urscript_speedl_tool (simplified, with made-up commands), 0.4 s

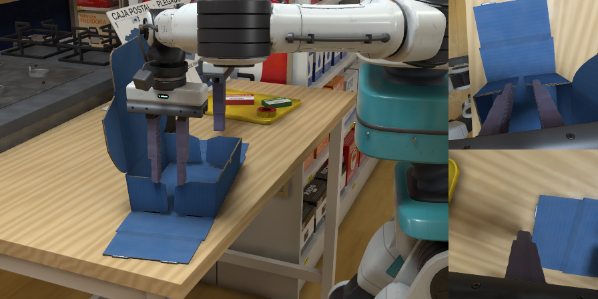R -15 496 1437, -1 100 0, -20 0 -98, 0. L -99 453 1042, -2 100 1, -98 -2 21, 34. Base. Camera 533, 0 36 93, 100 1 0

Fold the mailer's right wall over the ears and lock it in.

right: speedl(in_tool([0.009, 0.010, 0.056, 0.01, 0.01, 0.02]), a=5)
right: rq_move(255)
left: speedl(in_tool([0.000, 0.000, 0.000, 0.00, 0.00, 0.00]), a=5)
left: rq_move(180)
set_base([0.000, 0.000, 0.000])
